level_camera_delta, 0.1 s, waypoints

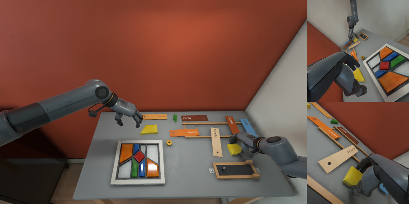R 416 659 343, -1 100 0, -8 0 100, 48, tips 17 14 124, 26 78 125, 6 78 124, -13 41 62. L -111 528 395, 1 100 0, -100 1 0, 59, tips 16 -9 123, 27 -84 125, 6 -84 125, -13 -40 66. Base. Camera 682, 0 70 71, 100 0 0

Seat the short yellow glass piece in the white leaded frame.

R480470500500501499486t501515498i499491499m500492498r500501496 L499501500t500500500i500500500m500500500r500500499 B500500500
